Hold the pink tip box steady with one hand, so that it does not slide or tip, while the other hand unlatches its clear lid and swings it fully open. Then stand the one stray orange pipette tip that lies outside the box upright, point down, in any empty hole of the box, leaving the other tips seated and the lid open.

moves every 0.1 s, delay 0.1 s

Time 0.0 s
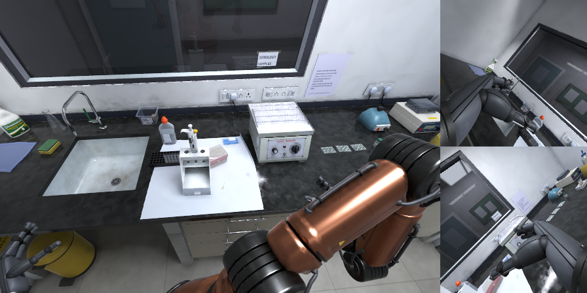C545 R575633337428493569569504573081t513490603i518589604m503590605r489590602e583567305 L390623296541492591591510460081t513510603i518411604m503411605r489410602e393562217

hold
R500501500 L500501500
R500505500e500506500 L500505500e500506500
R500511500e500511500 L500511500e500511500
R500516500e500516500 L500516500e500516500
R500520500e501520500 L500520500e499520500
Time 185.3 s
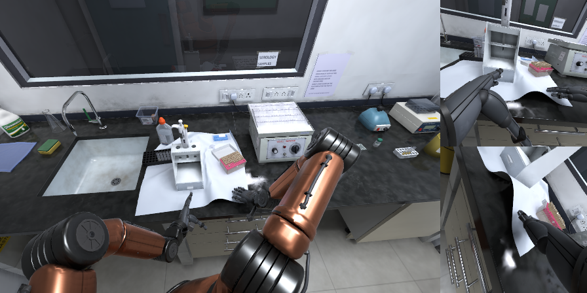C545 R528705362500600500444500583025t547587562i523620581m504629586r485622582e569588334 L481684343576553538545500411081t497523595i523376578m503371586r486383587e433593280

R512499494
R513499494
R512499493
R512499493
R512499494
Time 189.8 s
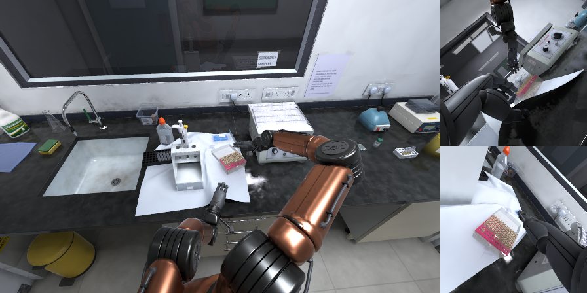C545 R527674410485598492452500588025t547587562i523620581m504629586r485622582e574593330 L504692369520567572482574436042t513488604i517434605m503433605r489433602e476615284

hold
Lt500495500i500505500m500505500r500505500
hold
Li500505500m500505500r500505500
Lt500496500i500505500m500505500r500505500
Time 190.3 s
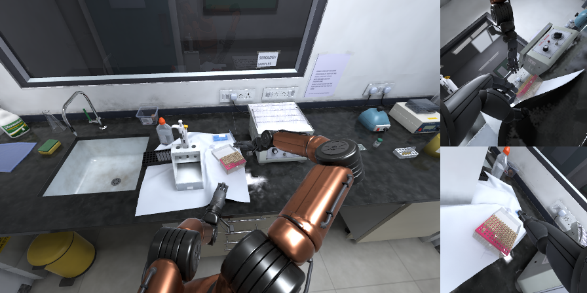C545 R527674410485598492452500588025t547587562i523620581m504629586r485622582e574593330 L504692369520567572482574436034t513484605i517438605m503437605r489437602e476615284

Lt500496500i500505500m500505500r500505500
Lt500496500i500505500m500505500r500505500
Lt500496500i500505500m500505500r500505500
Lt500496500i500505500m500505500r500505500
Lt500496500i500505500m500505500r500505500
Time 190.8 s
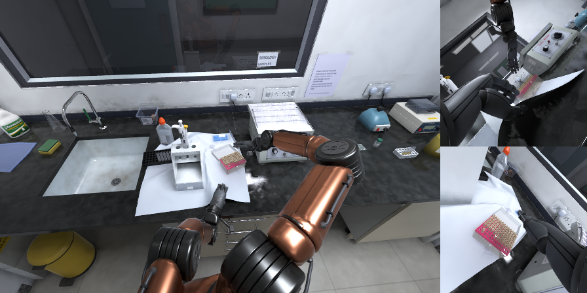C545 R527674410485598492452500588025t547587562i523620581m504629586r485622582e574593330 L504692369520567572482574436022t513479605i517445605m503445605r490444602e476615284

Lt500495500i500505500m500505500r500505500
Lt500495500i500505500m500505500r500505500
Lt499495500i500505500m500505500r500505500
Lt499495500i500505500m500505500r500505500
Lt500495500i500506500m500505500r500505500
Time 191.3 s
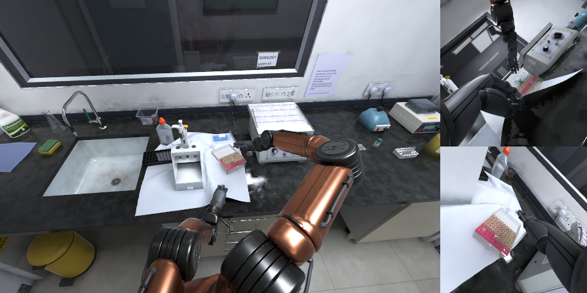C545 R527674410485598492452500588025t547587562i523620581m504629586r485622582e574593330 L504692369520567572482574436008t513472605i517452606m503452606r489452602e476615284

Lt500495500i500506500m500506500r500505500
Lt500495500i500506499m500506500r500505500
Lt500494499i500506498m500506499r500505500
Lt500493500m500506499r500505500
Lt501492497i500505498m500504498
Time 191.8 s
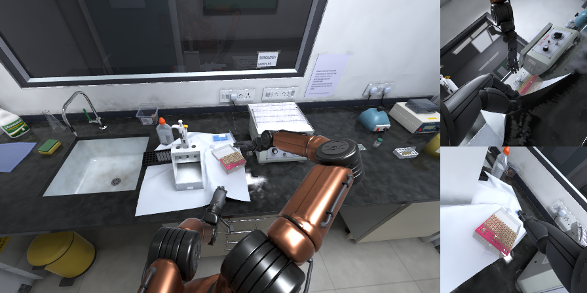C545 R527674410485598492452500588025t547587562i523620581m504629586r485622582e574593330 L504692369520567572482575436000t512469605i518458605m503457607r489458602e476615284

Lt502481493i499510496m501507496
Lt503472486i498516492m502510494
Lt503469486i497517492
hold
Lt503470486
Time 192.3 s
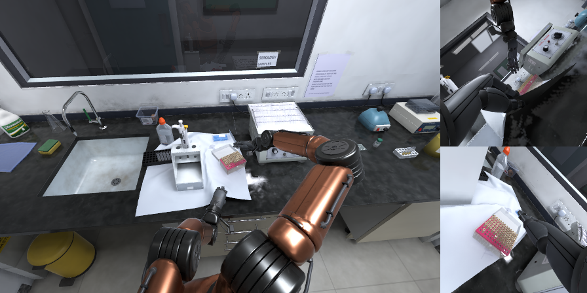C545 R527674410485598492452500588025t547587562i523620581m504629586r485622582e574593330 L504692369520567572482575436000t513469606i518460605m504458606r489461603e476615284

Lm500510494
hold
hold
hold
hold
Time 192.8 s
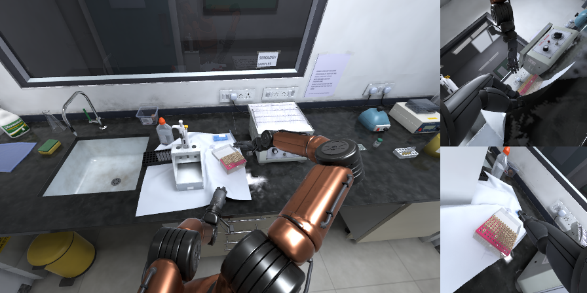C545 R527674410485598492452500588025t547587562i523620581m504629586r485622582e574593330 L504692369520567572482575436000t514469606i518460605m507459606r489462602e476615284

hold
hold
hold
hold
hold
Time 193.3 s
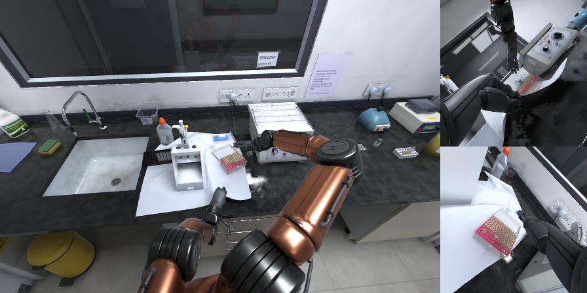C545 R527674410485598492452500588025t547587562i523620581m504629586r485622582e574593330 L504692369520567572482575436000t514469606i518460605m507459606r489462602e476615284

hold
hold
hold
hold
hold
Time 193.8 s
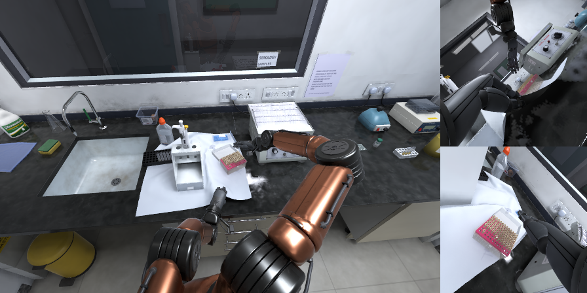C545 R527674410485598492452500588025t547587562i523620581m504629586r485622582e574593330 L504692369520567572482575436000t514469606i518460605m507459606r489462602e476615284

hold
hold
hold
hold
hold
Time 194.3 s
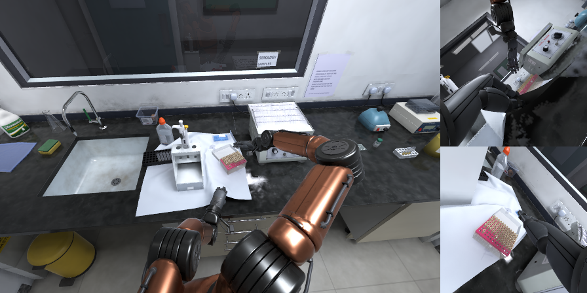C545 R527674410485598492452500588025t547587562i523620581m504629586r485622582e574593330 L504692369520567572482575436000t514469606i518460605m507459606r489462602e476615284

hold
hold
L502500498
L505502497
L507503496
L508503495
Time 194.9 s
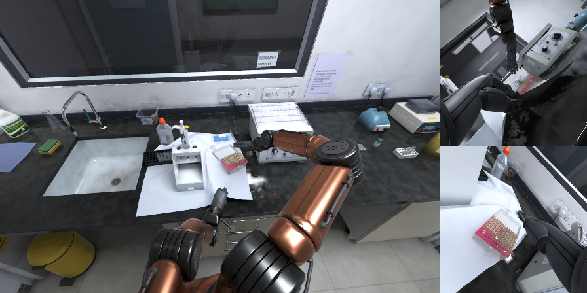C545 R527674410485598492452500588025t547587562i523620581m504629586r485622582e574593330 L506693368520567572482575436000t514469606i518460605m507459606r489462602e477615284

L509504494
L510505493
L511505493
L511504493
L510502494
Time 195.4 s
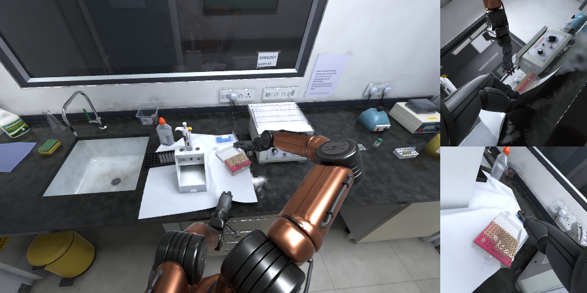C545 R527674410485598492452500588025t547587562i523620581m504629586r485622582e574593330 L512695365520567572482575436000t514469606i518460605m507459606r489462602e480618283

L509501495
L507501495
L505500496
L503500498
hold
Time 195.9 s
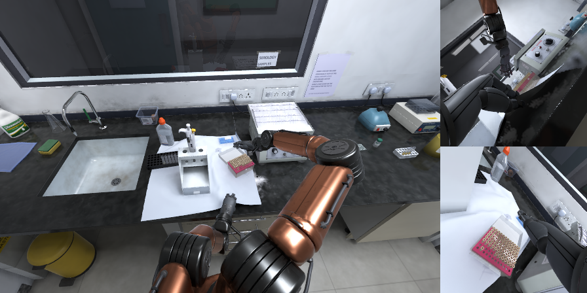C545 R527674410485598492452500588025t547587562i523620581m504629586r485622582e574593330 L515696363520567572482575436000t514469606i518460605m507459606r489462602e482618283

hold
hold
hold
hold
Lt502472487i498513493m497508495r500499500
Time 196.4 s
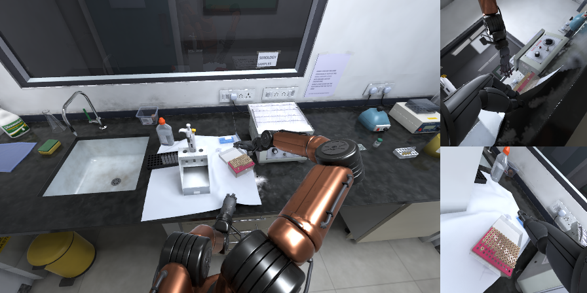C545 R527674410485598492452500588025t547587562i523620581m504629586r485622582e574593330 L515696363520567572482575436000t514469606i518460605m507459606r489462602e482618283

Lt500486494i499502498m497499498r500492500
Lt499503498i500487501m499488500r500487500
Lt499509499i500483501m500487500r500486500
Lt499512500i500485500m501484501r501492499
Lt500509500i500493499m500492500r500492500
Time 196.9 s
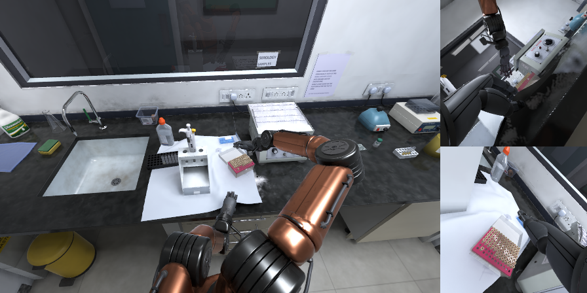C545 R527674410485598492452500588025t547587562i523620581m504629586r485622582e574593330 L515696363520567572482575436017t513475604i518444606m503447605r490448602e482618283

Lt500504500i500499499
Li500501500
L499499497
L498498491t500499500
L496497484e502490502
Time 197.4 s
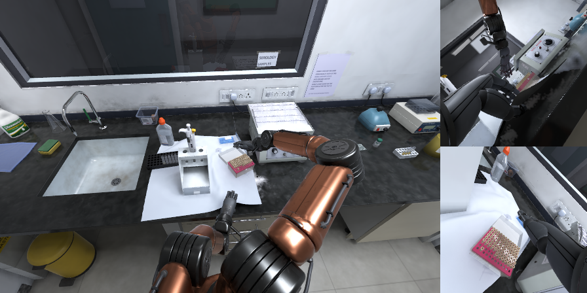C545 R527674410485598492452500588025t547587562i523620581m504629586r485622582e574593330 L514696362520567572482574436023t513479604i518443605m504443605r489443602e482616283

L494497477e502487502
L492496471e500484502
L490492468e500482502
L490488467e498479502
L491484467e497478502
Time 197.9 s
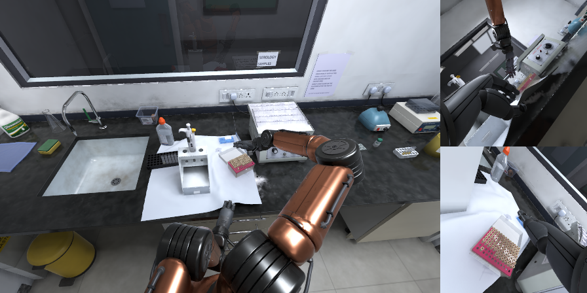C545 R527674410485598492452500588025t547587562i523620581m504629586r485622582e574593330 L510692346520567572482574436022t513478604i518444605m504443605r489443602e482607284

L493485475e499482501
L497493488
hold
hold
hold
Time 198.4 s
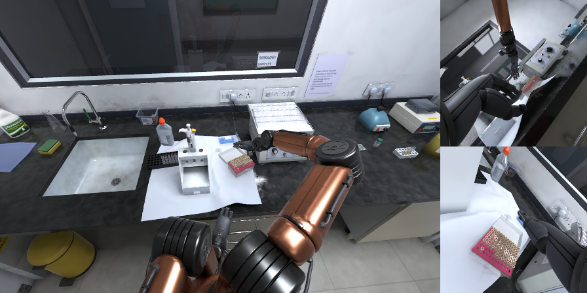C545 R527674410485598492452500588025t547587562i523620581m504629586r485622582e574593330 L508688339520567572482575436022t513478604i518444605m504443605r489443602e482602284

Rt503498501
Rt520482508i498497503m500498501r500499500
Rt525454522i497494506m500493504r501497502
Rt507426532i496491507m500489504r503494504
Rt470411527i497492506m499486503r504494503
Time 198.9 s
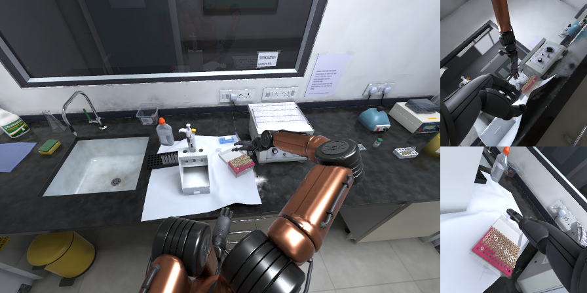C545 R527674410485598492452500588057t570549583i520615587m504621590r486618584e574593330 L508688339520567572482574436022t513478604i518444605m504443605r489443602e482603284

Rt444422509i498495503r503493503
Rt452451496m500494500r502495502
Rt472475489
hold
Rt498496496
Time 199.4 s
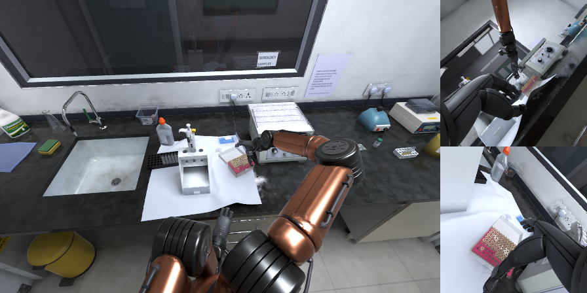C545 R527674410485598492452500588081t515471593i518610590m504611591r490611588e574593330 L508688339520567572482574436022t513478604i518444605m504443605r489443602e482603284

Rt498499498
R497503502499499502500t499506505i500488509m500487509r500488509
R493510507498497505500t499511509
R492515509498497507500t500511508i500488508m500488508r500488509
R493514508499497507500t500508505i500495503r500495503
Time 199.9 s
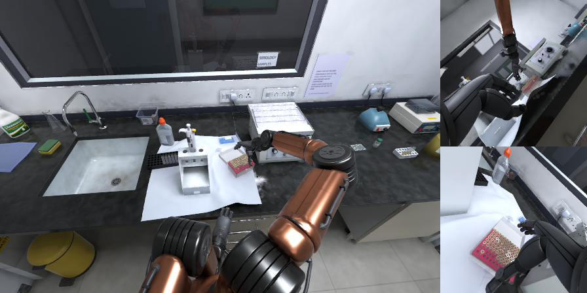C545 R525678412479597489449499586081t513478597i518599598m504599600r490600596e574602331 L508688339520567572482574436022t513478604i518444605m504443605r489443602e482603284

R495514505499498505500i500497502r500497502
R497518501t500498500i500501500m499500500
R499520500t500497498i500497502m500498501
R500518500t500497499i500499501m500500501
R500513500t500502501i500499500m500501500
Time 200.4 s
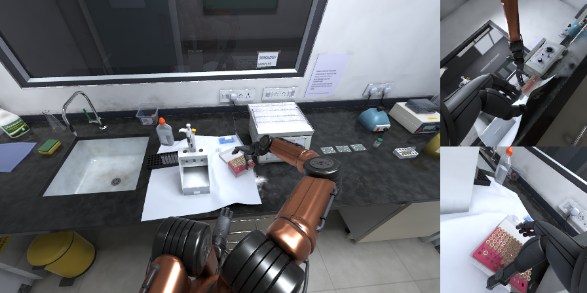C545 R523688413475596488448497585081t513479598i518595601m503596601r490597598e571613333 L508688339520567572482574436022t513478604i518444605m504443605r489443602e482602284

R500509499t500505502i500498500m500499500
R500505499t500503501i500501500m500500499
R500502500
Rm500501500
hold
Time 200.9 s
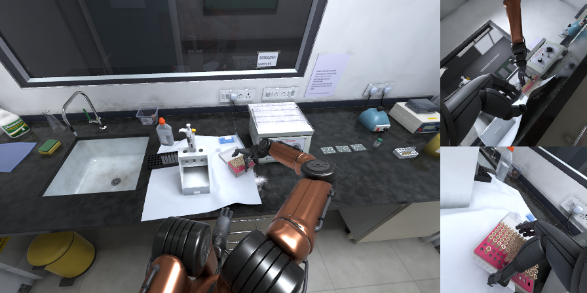C545 R523691414475596488448497585081t513482599i518597600m503596601r490597598e570615333 L508688339520567572482574436022t513478604i518444605m504443605r489443602e482603284

hold
R499504499t500511505i500487505m500489504r500488504
R499508498i500486505m500488504
R499507499t500510504i500487504m500489503
R500503499t500500499i500503499m500496501r500497501
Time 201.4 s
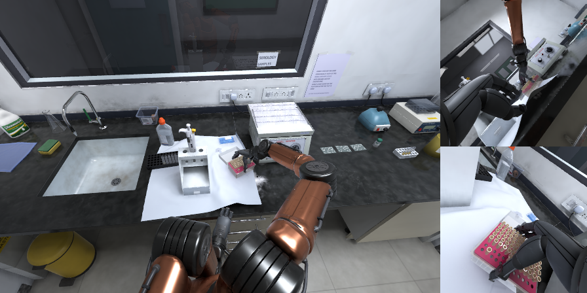C545 R523692414475596488448497585081t513487602i518588604m503588605r490588601e570617333 L508688339520567572482575436022t513478604i518444605m504443605r489443602e482603284

Rt499507503i500499501m500502501
Rt499515504i500496502m500501501r500498501
Rt499519505i499490503m500498501r500497501
Rt499518504i499491503m500496501
Ri499490503m500495501
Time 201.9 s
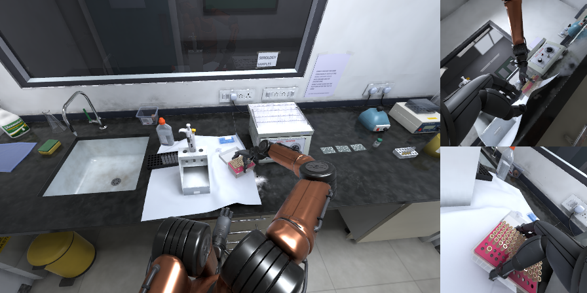C544 R523693413475596488448497585081t513489603i518590604m503588606r490588602e570616333 L508688339520567572482575436022t513478604i518444605m504443605r489443602e482603285

Ri500490503
Rm500496500
Rm500497500r500497501
hold
hold
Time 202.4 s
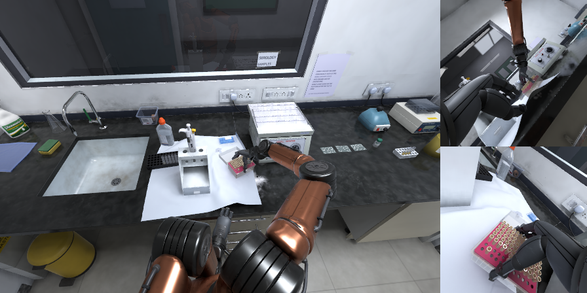C545 R523693413475596488448497585081t513488603i518589604m503588606r490588602e570616333 L508688339520567572482575436022t513478604i518444605m504443605r489443602e482603284

R500499500
R500496500
R500492500
R500488500
R500486499 L500499499
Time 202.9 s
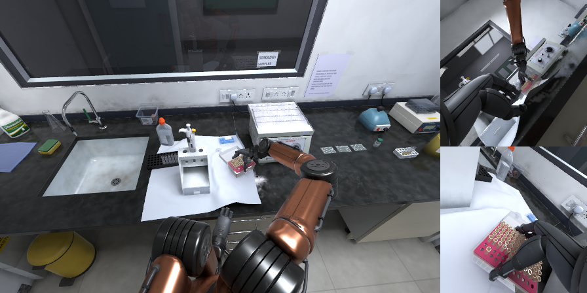C545 R523690413475596487448497585081t513488603i518589604m503588606r490588602e571614333 L508688339520567572482574436022t513478604i518444605m504443605r489443602e482602284

R501485500
R500487500
R500490500
R500494500
hold
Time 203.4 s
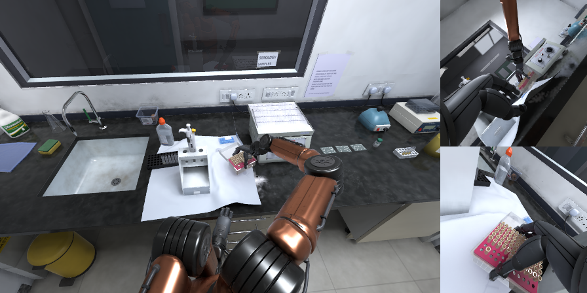C545 R523684413475596488448497585081t513489603i518589604m503588606r490588602e572610332 L508688339520567572482574436022t513478604i518444605m504443605r489443602e482602284

hold
R496499503
R491498506499500501500e493505506
R487498509499500502500e491508506
R485498511499500502500t498517503i499492502m501496500r501498501
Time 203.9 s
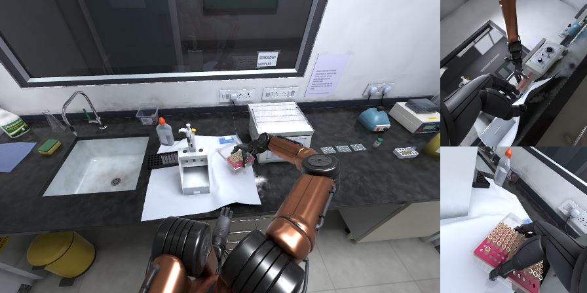C545 R520684415473595486448498585081t513489603i518588605m503588606r490588602e569611334 L508688339520567572482574436022t513478604i518444605m504443605r489443602e482602284

R480498514498500502500
R476499515498501503500
R473499515498501502500
R473499515499501502500i500501500m501493501r500496501
R472500514
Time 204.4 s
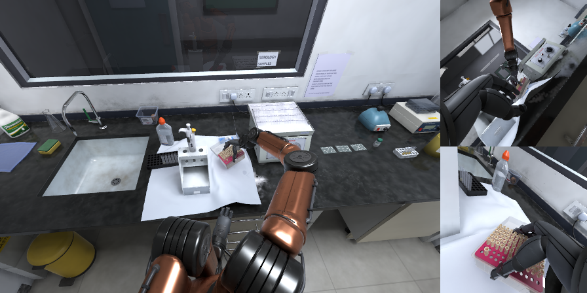C545 R506683423469594483449498586081t512490603i518583606m503590605r490590602e557615342 L508688339520567572482574436022t513478604i518444605m504443605r489443602e482602284

R472501511500501500500
R472501509
R474502507500501499500t500514503i499497501m502491501r500496501
R479501505
R485501503501501500500
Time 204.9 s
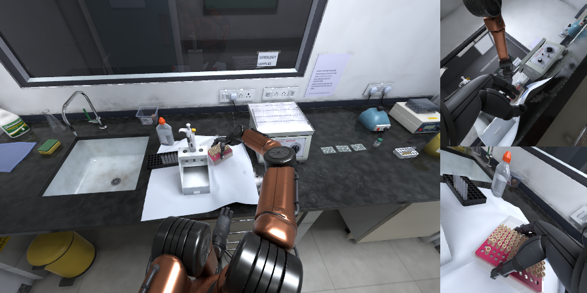C545 R492684428469594483450499587081t512491603i518585606m503590605r490591602e545616347 L508688339520567572482574436022t513478604i518444605m504443605r489443602e482602284

R492500502
Ri499499500r500497501
R500499500
hold
R500499499500500501500
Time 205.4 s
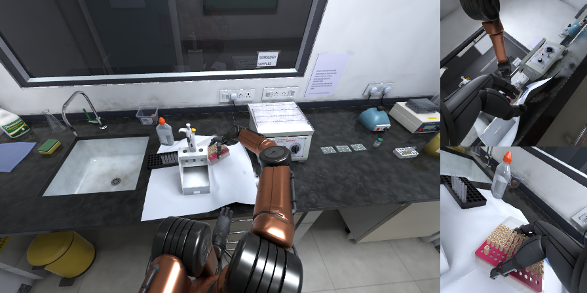C545 R490685429469594484451498587081t513491604i518583606m503590605r490591602e543617348 L508688339520567572482574436022t513478604i518444605m504443605r489443602e482602284

R500501498498500506500
R502502498497500511500
R503503497497500512500
R502503497498500510500
R500506498499500506500t499514503i499501500r500496501
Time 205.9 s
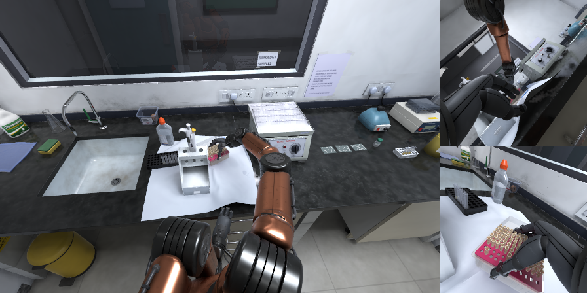C545 R490686428455587480451495587081t513491604i518583606m503590605r490591602e544623346 L508688339520567572482574436022t513478604i518444605m504443605r489443602e482602284

R499509499
R499509500
R500507500500500500500
R500505500
R500503500
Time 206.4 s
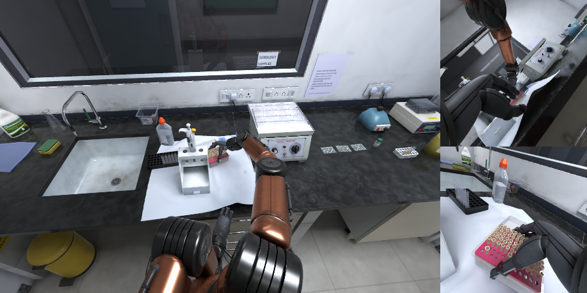C545 R490690428452585480452494587081t513491604i518585606m503590605r489590602e540628346 L508688339520567572482574436022t513478604i518444605m504443605r489443602e482602284

hold
hold
hold
hold
hold
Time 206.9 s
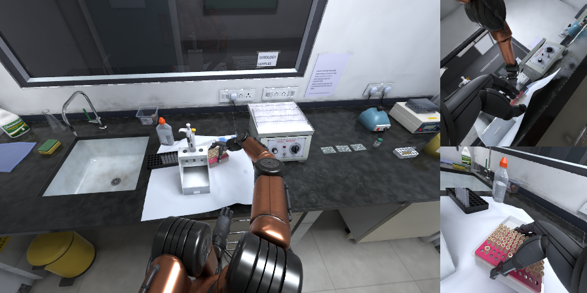C545 R490691428452585480452494587081t513491604i518585606m503590605r489590602e539628346 L508688339520567572482574436022t513478604i518444605m504443605r489443602e482602284

Rt498514502m502490501
hold
hold
hold
R500500499t498510502i499500500m501493501r501497501
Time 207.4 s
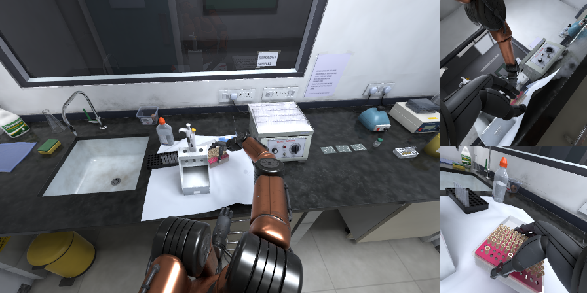C545 R490691428452585480452494587081t512491603i518585606m503590605r489591602e539628346 L508688339520567572482574436022t513478604i518444605m504443605r489443602e482602284

Rt499503501i499500500m500498501r500499500
Rt500499500i500501500m500501500r500501499
R500500500t500497499i500503499m500503498r500503498
Rt500496499i500505498m500505497r500505497
Rt500490495i500512493m501510493r500510494
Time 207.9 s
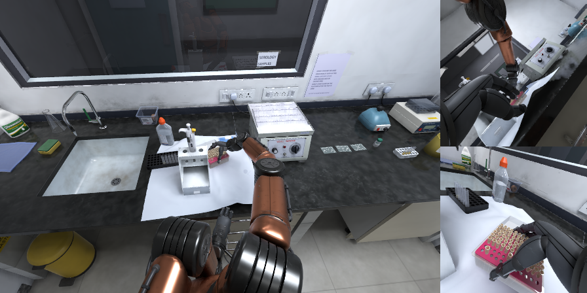C545 R490691428452585480452493587081t512488603i518587605m503593604r489594600e539628346 L508688339520567572482574436022t513478604i518444605m504443605r489443602e482602284

Rt500493496i500513492m501508494r500507496
Rt501497498i500507496m501501499r500501500
Ri500502499
Rt500501500i500498501
hold
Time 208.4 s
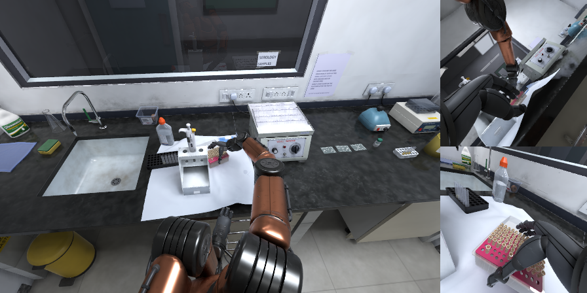C545 R490691428452585480452493587081t513482600i518597600m504597601r489598598e539628346 L508688339520567572482574436022t513478604i518444605m504443605r489443602e482602284

hold
hold
hold
hold
hold
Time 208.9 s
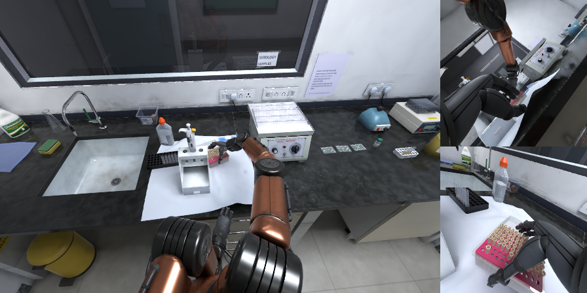C545 R490691428452585480452493587081t513482599i518596600m504597601r489597598e539628346 L508688339520567572482574436022t513478604i518444605m504443605r489443602e482602284

hold
R500493500
R500483500
R501469499e520482499
R503458496e528475497
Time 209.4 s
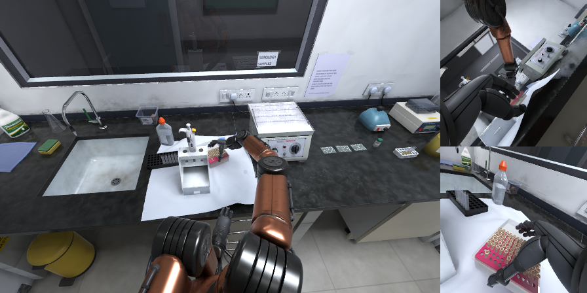C545 R490684427452585480452494587081t513482599i518596600m504597601r489597598e544624346 L508688339520567572482574436022t513478604i518444605m504443605r489443602e482602284

R511460485499502501500
R519470472498504502500
R525480463497505503500
R526486460497506504500
R527490459497506503500
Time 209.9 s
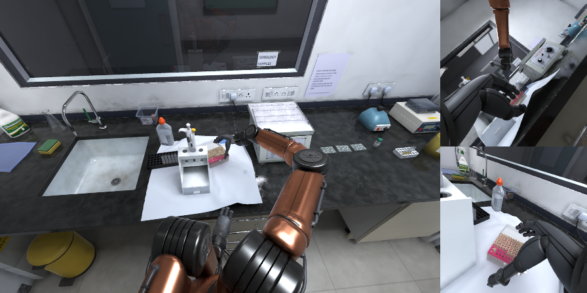C545 R501668413447583481459495591081t513482599i518596600m504597601r489597598e569608335 L508688339520567572482574436022t513478604i518444605m504443605r489443602e482602284

R527492460497506503500
R528494460497506503500
R529495460497505503500
R529496461497505503500
R530497461498505503500e525496458
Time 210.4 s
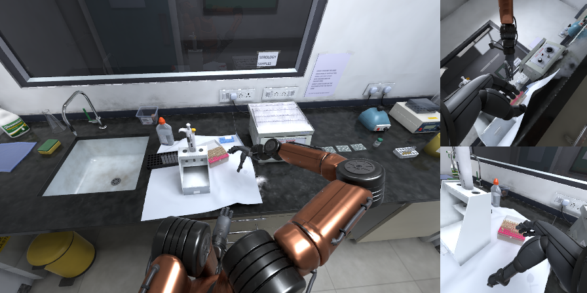C545 R515666393442580483469498595081t513482599i518596600m504597601r489597598e584599319 L508688339520567572482574436022t513478604i518444605m504443605r489443602e482602284

R530498461498505503500e523499455
R528499464498505503500e518495458
R517499479
R505499494
R500500500
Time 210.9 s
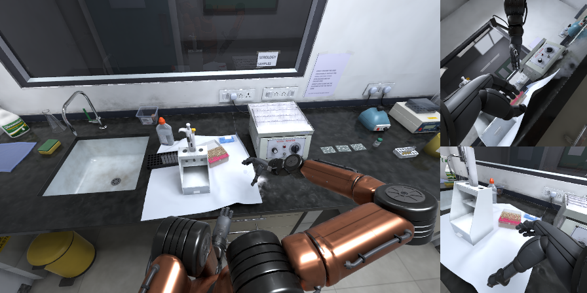C545 R528665377437577486477499597081t513482599i518596600m504597601r489597598e595596299 L508688339520567572482575436022t513478604i518444605m504443605r489443602e482602285

R500500500499500500500
R500500500
hold
hold
hold
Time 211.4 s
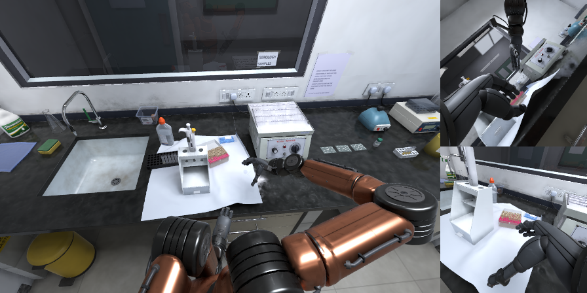C545 R528665377437576485477500597081t513482599i518596600m504597601r489597598e595596299 L508688339520567572482574436022t513478604i518444605m504443605r489443602e482602284

hold
hold
hold
hold
hold
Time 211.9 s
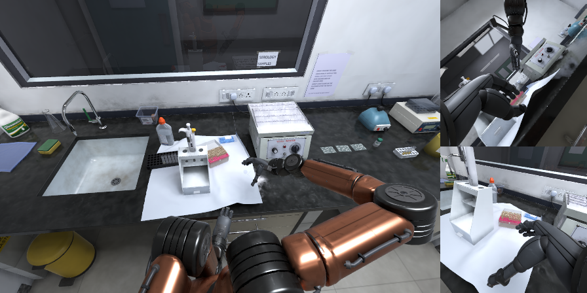C545 R528665377437576485477500597081t513482599i518596600m504597601r489597598e595596299 L508688339520567572482574436022t513478604i518444605m504443605r489443602e482602284

hold
hold
hold
hold
hold
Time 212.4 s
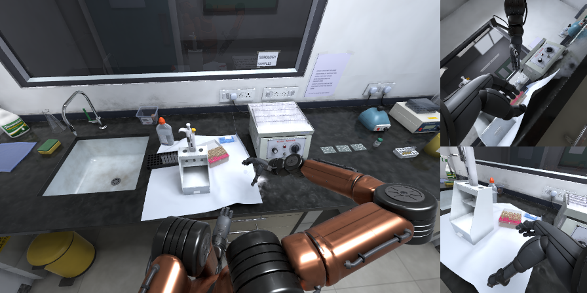C545 R528665377437576485477500597081t513482599i518596600m504597601r489597598e595596299 L508688339520567572482574436022t513478604i518444605m504443605r489443602e482602284

hold
hold
hold
hold
hold
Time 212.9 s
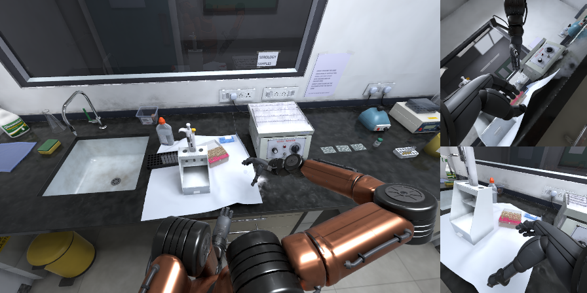C545 R528665377437576485477500597081t513482599i518596600m504597601r489597598e595596299 L508688339520567572482574436022t513478604i518444605m504443605r489443602e482602284

done
